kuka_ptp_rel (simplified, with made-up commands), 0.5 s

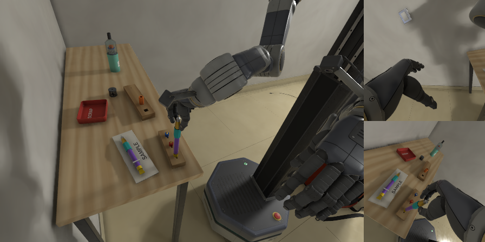R joints -52 61 21 39 -57 -110 104, 514 63 958, 1 -3 -100, 27 -96 3, 22, tips 14 28 124, 24 64 125, 6 66 126, -10 41 60, -22 40 54. L joints 33 -1 -1 141 9 -87 11, 377 331 1044, 34 -7 -94, -78 -58 -24, 96, tips 15 12 123, 21 -106 124, 4 -106 125, -13 -107 122, -28 -104 102. Torso joints 644. Base. Camera 629 454 1323, -23 -71 -66, -97 25 7

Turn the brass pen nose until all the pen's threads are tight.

R: PTP_REL {A1 -1.03, A2 -21.72, A3 -4.70, A4 37.38, A5 15.51, A6 20.43, A7 -53.87}
R: GRIP(23.4)
R: SET_index({index_x 0.0, index_y 1.3, index_z 1.0})
R: SET_ring({ring_x 0.1, ring_y -0.1, ring_z 2.5})
R: SET_little({little_x 0.8, little_y -1.7, little_z 3.0})
L: PTP_REL {A1 0.01, A2 0.03, A3 0.01, A4 -0.14, A5 0.02, A6 0.07, A7 -0.02}
